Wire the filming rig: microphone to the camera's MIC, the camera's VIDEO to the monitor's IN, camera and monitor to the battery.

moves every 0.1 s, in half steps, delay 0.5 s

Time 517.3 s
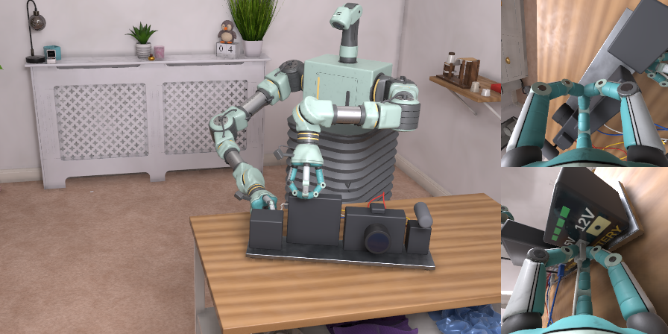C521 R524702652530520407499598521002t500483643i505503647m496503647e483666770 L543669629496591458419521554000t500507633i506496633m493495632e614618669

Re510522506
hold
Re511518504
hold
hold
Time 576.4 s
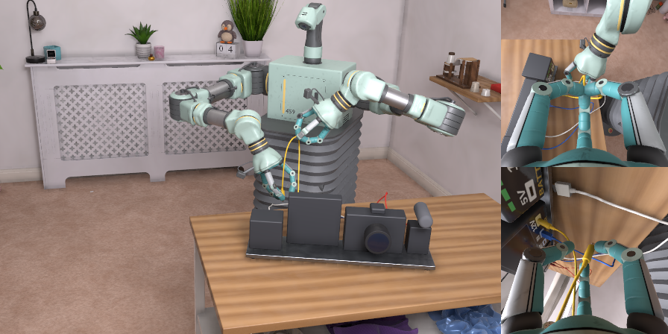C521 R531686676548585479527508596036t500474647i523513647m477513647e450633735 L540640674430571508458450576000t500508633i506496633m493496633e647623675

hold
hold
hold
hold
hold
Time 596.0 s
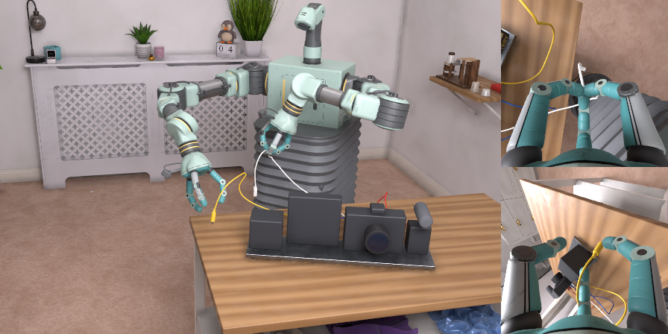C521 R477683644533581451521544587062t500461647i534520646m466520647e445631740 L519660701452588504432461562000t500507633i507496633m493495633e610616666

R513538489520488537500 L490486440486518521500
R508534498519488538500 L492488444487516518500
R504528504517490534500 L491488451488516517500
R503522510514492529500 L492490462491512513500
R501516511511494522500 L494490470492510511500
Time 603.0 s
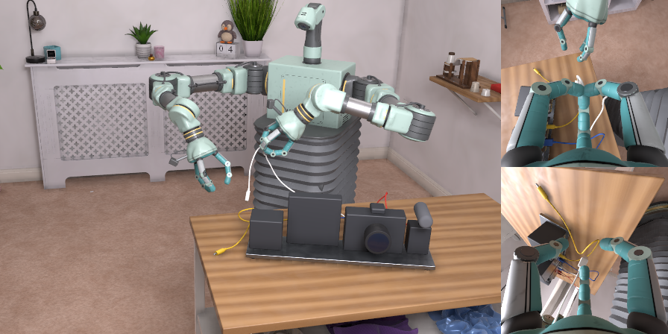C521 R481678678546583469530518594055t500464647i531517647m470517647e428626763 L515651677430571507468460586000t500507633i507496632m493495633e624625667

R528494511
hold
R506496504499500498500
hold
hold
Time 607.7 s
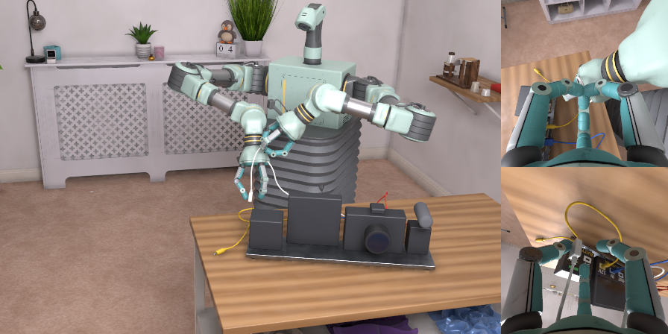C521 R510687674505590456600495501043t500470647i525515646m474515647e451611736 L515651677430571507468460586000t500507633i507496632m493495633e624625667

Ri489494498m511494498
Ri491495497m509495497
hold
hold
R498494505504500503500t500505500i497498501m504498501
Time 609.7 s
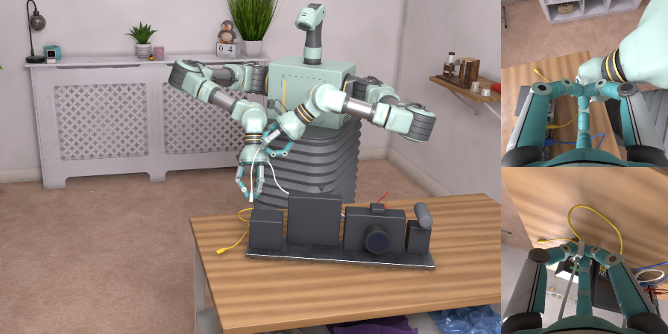C521 R509686675503591458600497501005t500480647i506501648m495502648e452609736 L515651677430571507468460586000t500507633i507496632m493495633e624625667

hold
hold
R502498504496494500500 L500500500t500486488i481511482m519512481
R504498503488484499500 L501502497t500495494i491506491m510507490
R505498502479472499500 L503506492t500505498i503499498m498500497
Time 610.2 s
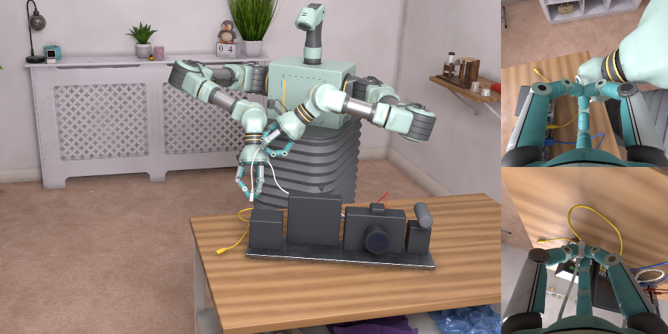C521 R509686675503591458600497501003t500482645i505502647m496502647e452609736 L515651677430571507468460586000t500507633i507496632m493495633e624625667

R506498499473462500500 L504506489t500509500i507496500m493497499
R506500499464450500500 L504508485t500508501i508495501m493496500
R508500498458442501500 L505510479499500498500t500506501m494497501
R510500497453436499500 L508510467501496493500t500502500i502499501m498499501
R510500497453436499500 L513508454500492487500t500499500
R510502497453438503500 L519506430502486477500t500499500
R512504496454442507500 L524504412500482469500
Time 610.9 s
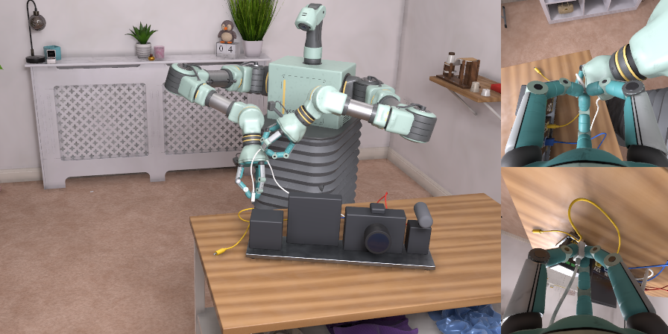C521 R510686674511585448598498519003t500482645i505502647m496502647e447614739 L515652675430571507468460586013t500515632i512493632m488493632e625626667

R513506496456450515500 L529506387500476460500
R517508494457458521500 L534508370500472455500
R519512493457470530500 L537512354499470453500
R521516494458480536500 L541516348498468454500
R521518494460486540500 L542518345495470458500
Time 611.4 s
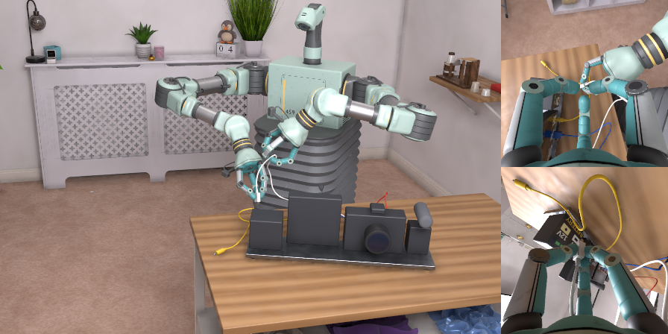C521 R513686672536567435582511556003t500482645i505502647m496502647e436629750 L518655665437577504460463584017t500516633i514492633m486492633e624623667

R521518494460490542500 L541522348493470459500
R521518494459492543500 L540532360495472462500
R523520493460492545500 L534548374494474465500
R523520493460492545500 L528570399495480471500
R523520493460492545500 L520592423495484476500
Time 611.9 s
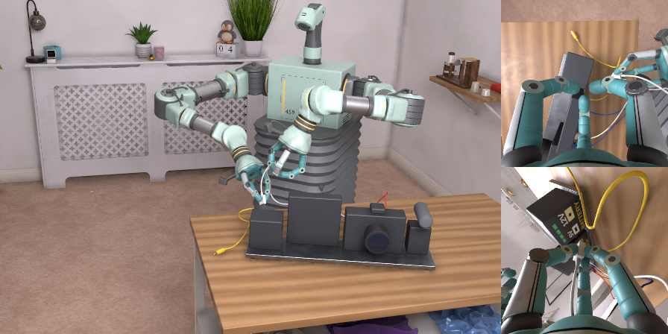C521 R516689670539555426563543565003t500482645i505502647m496502647e436639751 L526658637462592494436479574017t500516633i514492633m486492633e613612667

R523520493459492543500 L515618453496488482500
R521520492459494543500 L510638475
R520520490460494542500 L505646493496494493500
R518522487462494541500 L503646501
R517522485467494537500 L501630506496498497500
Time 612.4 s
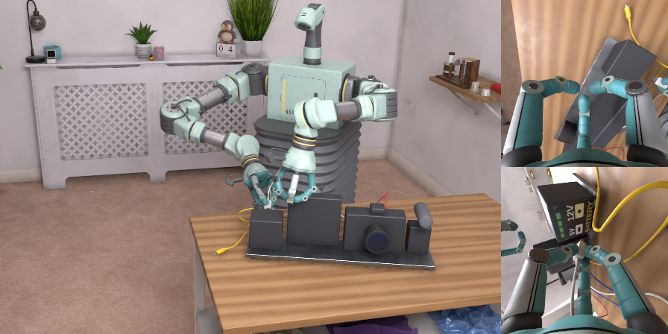C521 R520693668529543415541575552003t500482645i505502647m496502647e442650748 L533669612485598488422496562017t500516633i514492633m486492633e594613668

R511524481469494533500e529524486 L500614509
R507522479476494528500e524516486 L500588509
R503520479479496521500e521510488 L502566508
R501516479486496516500e516510492 L502544508
R499512485490498512500e513508494 L501530506
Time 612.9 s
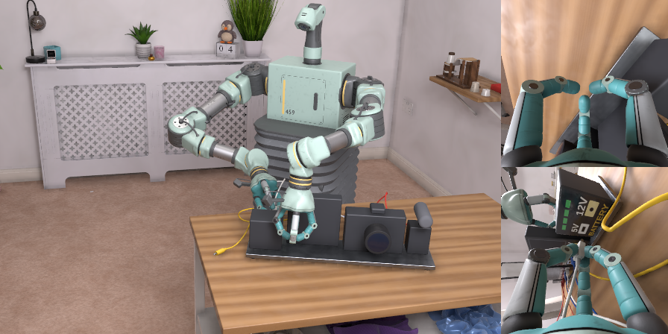C521 R524697665523527407515594531003t500482645i505502647m496502647e448661746 L534696609492599486419502559017t500516633i514492633m486492633e589628667

R497508490e507504496 L501516506
Re504502496
hold
hold
R501496502
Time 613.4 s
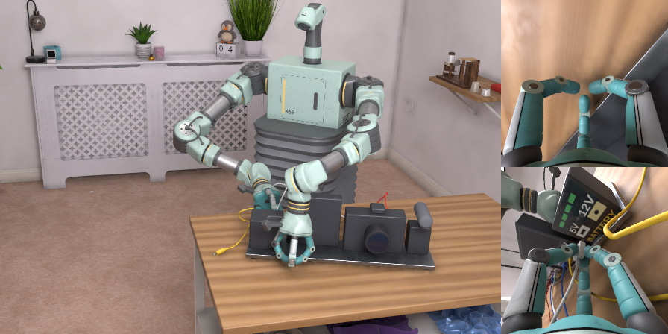C521 R524701661522518404500598518003t500482645i505502647m496502647e452663744 L534710610492598485419502559017t500516633i514492633m486492633e588636668

hold
hold
hold
L503496505
hold
hold
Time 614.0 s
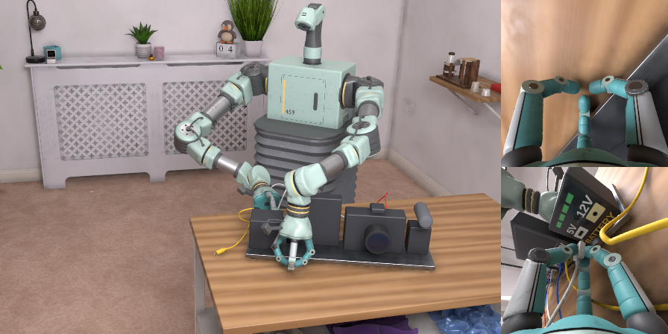C521 R524702660522518404499598518003t500482645i505502647m496502647e452664744 L534711610492598485419502559017t500516633i514492633m486492633e587637668

hold
R497498490496498497500 Lt500496500i496502500m504502500
R497500479494498496500 L503496505t500495500m505503500
R496502473491496495500 Lt500495500i496503500
R497502477491496495500 L503496505t500496500i496503500m505503500
R498500483 L503496505t500496500i496503500m505503500
R498498487496498500500 Lt500495500i495502500m505503500
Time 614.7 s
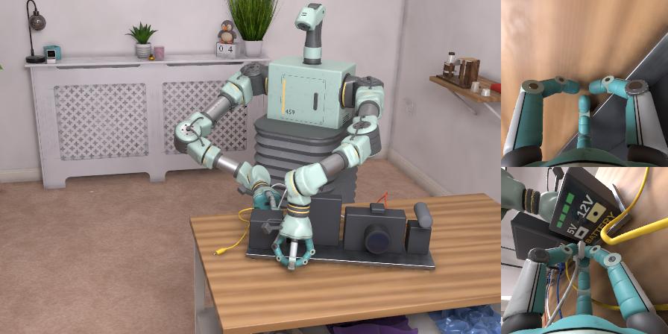C521 R524702660522517404499598517003t500482645i505502647m496502647e452664744 L534711610492598485419502559015t500515633i513492633m487492633e588637668

R503496492 L502494508t500495500i495502499m504502499
R504496494498500501500 Lt500498499i497501498m503502498
R507496496 L502496508t500497497i495503496m505503496
R510496497
R510496497 L503498505t500497498i495503497
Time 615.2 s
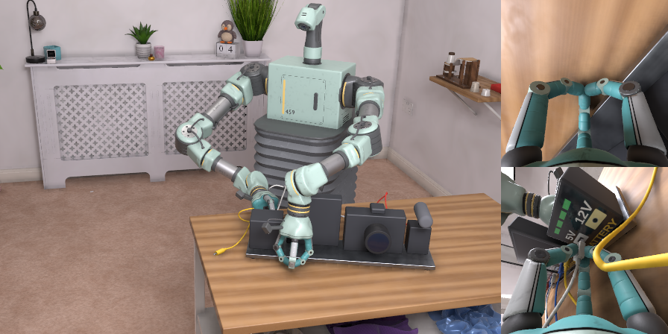C521 R524702655525512404501599513003t500482645i505502647m496502647e454665743 L534711610492598485419502559000t500508633i508496633m493496634e589637668

R510496497 L503496505m505503497
R505496497 L503496505
R501496497 L503496505
R497496495 L503496505
R496496496 L503498505
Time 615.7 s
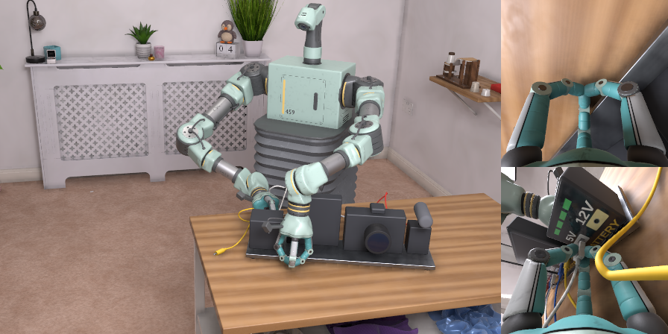C521 R524702655525512404501599512002t500482645i505502647m496502647e455665743 L534711611492598485419502559000t500507633i507496633m494496634e589637668

R497496495
L503498505
hold
hold
Li496502497
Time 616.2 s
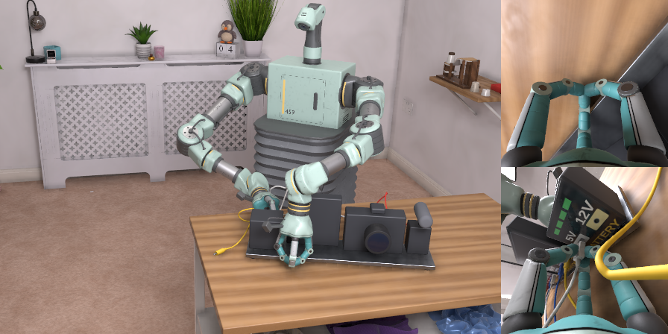C521 R524702654525511404501599512002t500482645i505502647m496502647e455665743 L534711612492598485419503559000t500507633i507496633m494496634e590637668

hold
R499494494
R499494489504500500500 L501496506t500498498
R497492481506500499500 L501496511
R497492475509500500500 L503496514
R497492470511500499500 L502498517
R496490469509502500500i458476450 L502500517t500495497i493504495m507505494
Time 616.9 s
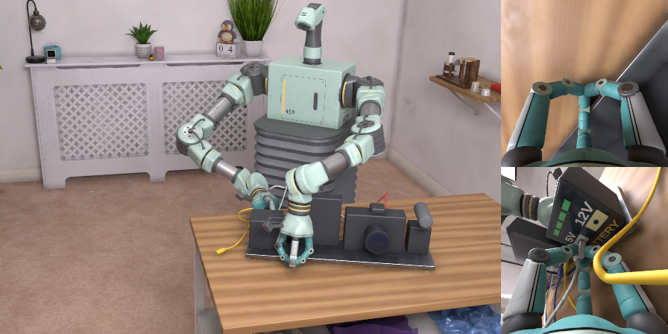C521 R524702654525511404501599512002t500482645i505502647m496502647e454665743 L535711612492598485419502559000t500507633i507496633m494496634e591637668

R497492472508502498500 L501502515502498499500t500489492i485509487m514510486
R497494475504502500500 Lt500484488i478512479m520514478
Lt500484488i477512479m520515478
Rt500531479 Lm519514478
hold
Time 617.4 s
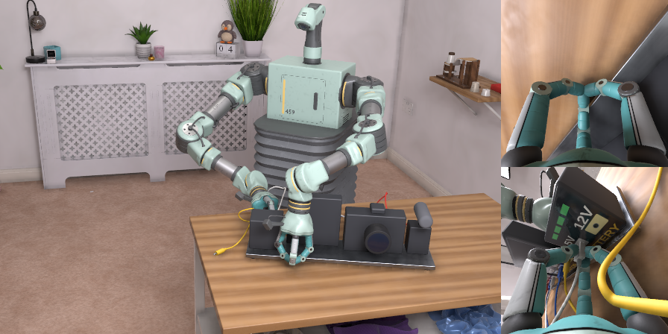C521 R524702652526517405501598518002t500483644i505502647m496503647e454662741 L535710613492598484420503559000t500507632i507496633m496495634e592636667

hold
R496494482 L500508504i477512479
R496494488 L500508500
R498494496 L499508494t500486487i478512479
R499494503 L498508487t500490490i482510484m515512483
R500494504 L499504485t500494494i487507490m510508489
R500494504 L499500485t500488490i481510483m516512482
